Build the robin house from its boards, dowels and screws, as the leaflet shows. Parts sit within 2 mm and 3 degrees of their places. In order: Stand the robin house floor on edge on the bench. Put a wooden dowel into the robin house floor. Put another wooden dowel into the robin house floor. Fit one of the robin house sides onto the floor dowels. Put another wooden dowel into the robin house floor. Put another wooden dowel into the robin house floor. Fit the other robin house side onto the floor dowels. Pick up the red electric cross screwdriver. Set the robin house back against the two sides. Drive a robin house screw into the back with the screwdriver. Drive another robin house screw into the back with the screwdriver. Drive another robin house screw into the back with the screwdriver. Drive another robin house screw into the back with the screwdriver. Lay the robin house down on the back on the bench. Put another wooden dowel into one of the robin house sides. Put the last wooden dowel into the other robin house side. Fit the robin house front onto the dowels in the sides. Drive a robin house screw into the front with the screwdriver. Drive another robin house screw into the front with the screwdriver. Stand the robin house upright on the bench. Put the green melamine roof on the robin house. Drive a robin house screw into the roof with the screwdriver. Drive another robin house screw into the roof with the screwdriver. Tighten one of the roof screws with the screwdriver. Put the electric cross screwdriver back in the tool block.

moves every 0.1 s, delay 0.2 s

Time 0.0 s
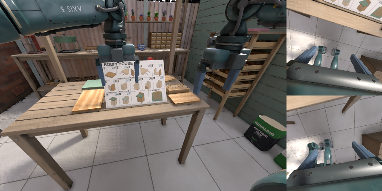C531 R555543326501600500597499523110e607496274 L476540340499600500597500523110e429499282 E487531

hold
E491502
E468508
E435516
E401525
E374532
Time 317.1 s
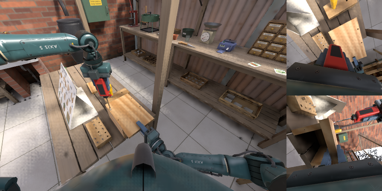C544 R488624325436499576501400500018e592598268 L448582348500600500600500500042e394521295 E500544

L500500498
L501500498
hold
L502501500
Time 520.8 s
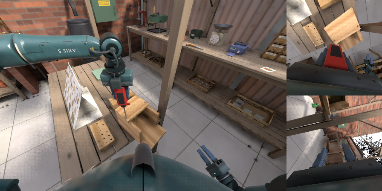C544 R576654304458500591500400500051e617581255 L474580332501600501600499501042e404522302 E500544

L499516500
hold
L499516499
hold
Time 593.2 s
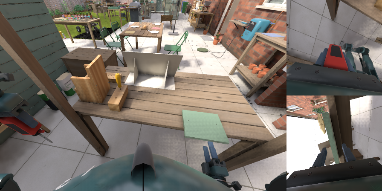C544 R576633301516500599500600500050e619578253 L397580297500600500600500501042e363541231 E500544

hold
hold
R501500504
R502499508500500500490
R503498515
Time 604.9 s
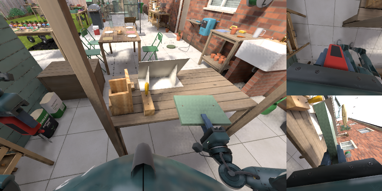C544 R564599319499501600500400501018e627561250 L397579297500600500600500501042e362541231 E500544

B497535477
B498534478
B498531479
B498528481
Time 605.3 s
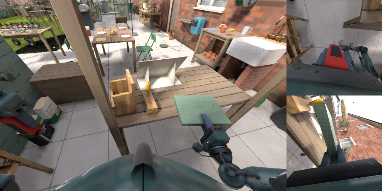C544 R564599319499501600500400501018e628561250 L397579297500600500600500501042e362541231 E500544

B498525483
B498521486
B499517488
B499514491
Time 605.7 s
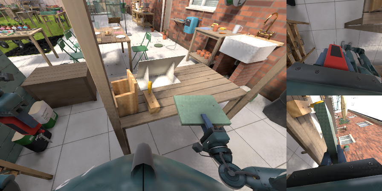C544 R564599319499501600500400501018e628561250 L397579297500600500600500501042e363541231 E500544

B499510494
B499505497
B500502498
B500503496
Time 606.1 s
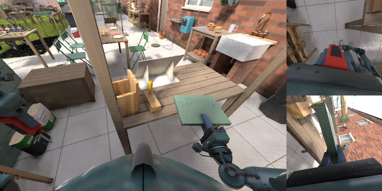C544 R564599319499501600500400501018e628561250 L397579297500600500600500501042e363541231 E500544

B499508492
B498513488
B498517483
B498521479
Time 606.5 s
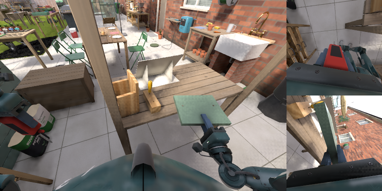C544 R563599319499501600500400501018e627561250 L397579297500600500600500501042e362541231 E500544

B497525475
B496528472
B496531470
B497534467
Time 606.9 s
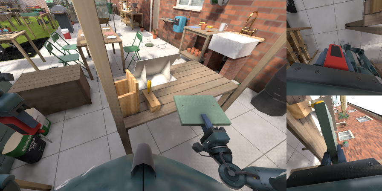C544 R563599319499501600500400501018e627561250 L397579297500600500600500501042e362541231 E500544

B497536464
B496538462
B496539461
B496539461
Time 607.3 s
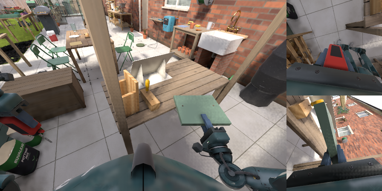C544 R564599319499501600500400501018e627561250 L397579297500600500600500501042e362541231 E500544

B496539461
B496538462
B496538462
B496536464
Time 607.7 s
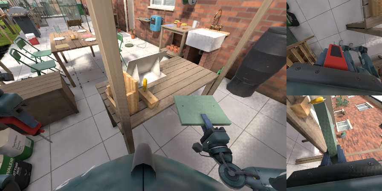C544 R564599319499501600500400501018e628561250 L397579297500600500600500501042e363541231 E500544

B496535466
B497532469
B497528472
B497524475
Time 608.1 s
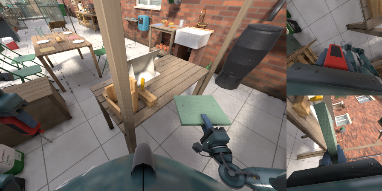C544 R564599319499501600500400501018e627561250 L397579297500600500600500501042e362541231 E500544

B498521479
B498517483
B498514487
B499509491
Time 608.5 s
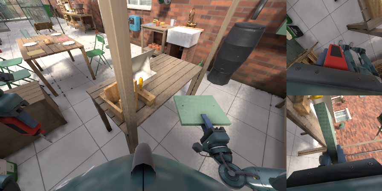C544 R564599319499501600500400501018e628561250 L397579297500600500600500501042e363541231 E500544

hold
B500502497
B500504495
B499508491
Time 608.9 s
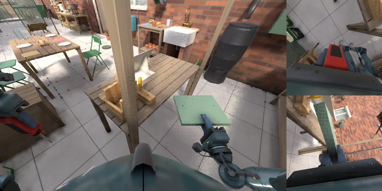C544 R564599319499501600500400501018e628561250 L397579297501600500600499501042e363541231 E500544

B499511486
B499514482
B500518477
B500522473
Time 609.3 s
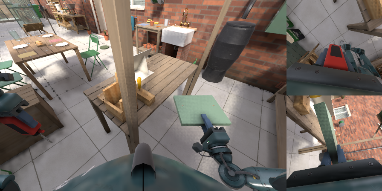C544 R564599319499501600500400501018e628561250 L397579297500600500600500501042e363541231 E500544

B500525469
B500527466
B500530462
B500532460
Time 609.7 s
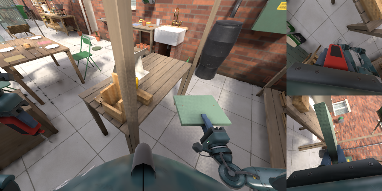C544 R564599319499501600500400501018e628561250 L397579297500600500600500501042e363541231 E500544

B500534456
B500535455
B500537452
B500539451
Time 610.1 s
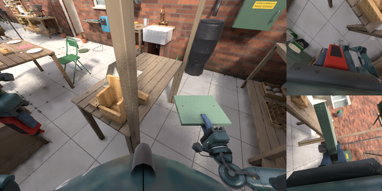C544 R564599319499501600500400501018e628561250 L397579297500600500600500501042e363541231 E500544

B500540450
B500540450
B500541448
B500540449
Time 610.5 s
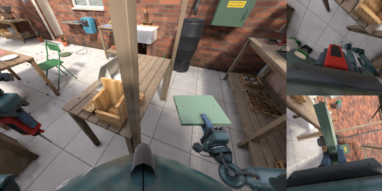C544 R564599319499501600500400501018e628561250 L397579297500600500600500501042e363541231 E500544

B500540449
B500539450
B500537452
B500536454
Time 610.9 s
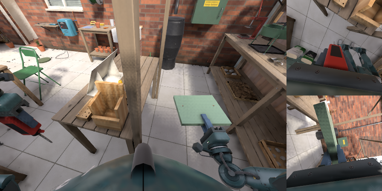C544 R564599319499501600500400501018e628561250 L397579297500600500600500501042e363541231 E500544

B500535457
B500533459
B500531460
B500528464
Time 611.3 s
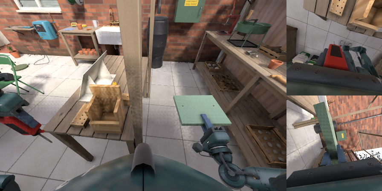C544 R564599319499501600500400501018e628561250 L397579297500600500600500501042e363541231 E500544

B500525468
B499523471
B499519476
B499516479
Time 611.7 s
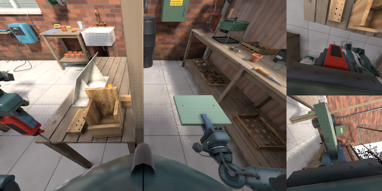C544 R564599319499501600500400501018e628561250 L397579297500600500600500501042e362541231 E500544

B500513484
B500510488
B500506493
hold
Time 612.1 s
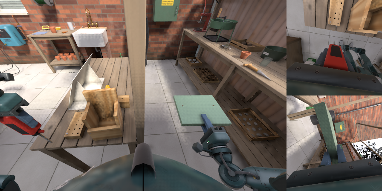C544 R564599319499501600500400501018e628561250 L397579297500600500600500501042e363541231 E500544

B499503496
B498508492
B497515486
B495520481
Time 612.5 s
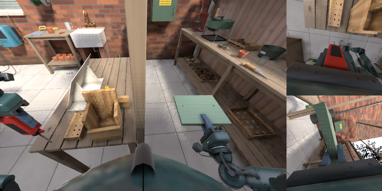C544 R563599319499501600500400501018e627561250 L397579297500600500600500501042e362541231 E500544

B494525475
B493529471
B493533468
B493536465
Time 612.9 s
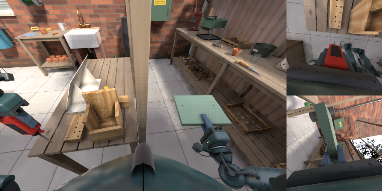C544 R564599319499501600500400501018e627561250 L397579297500600500600500501042e362541231 E500544

B492537463
B492537463
B492537464
B492536465
